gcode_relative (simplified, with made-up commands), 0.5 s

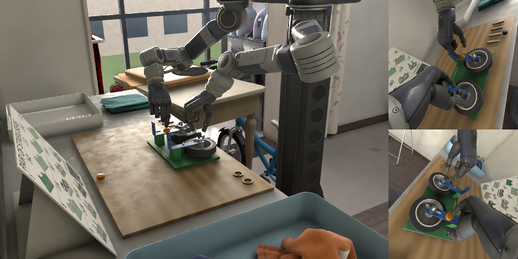R 438 -81 98, 1 -2 -100, 18 98 -2, 20, tips 15 22 124, 15 71 125, 6 44 72, -10 41 63, -22 40 56. L 383 73 116, 1 2 -100, -76 64 1, 11, tips 15 -29 124, 15 -65 126, 6 -45 70, -10 -41 63, -22 -40 57. Base. Camera 876 1076 555, -40 -84 -37, -90 44 -3

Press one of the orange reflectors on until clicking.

T1 G91 G1 X-0.2 Y-5.0 Z-10.7 A0.0 B0.0 C0.0 S19.8
T1 M100 (middle) -0.1 -0.2 1.1
T1 M100 (ring) 0.1 -0.1 2.4
T1 M100 (little) -0.5 -0.1 2.8
T2 G91 G1 X-0.3 Y-0.4 Z0.1 A0.0 B0.0 C0.0 S11.0
T2 M100 (middle) 0.2 0.1 2.3
T2 M100 (ring) 0.0 1.1 1.9
T2 M100 (little) 0.3 0.6 1.0
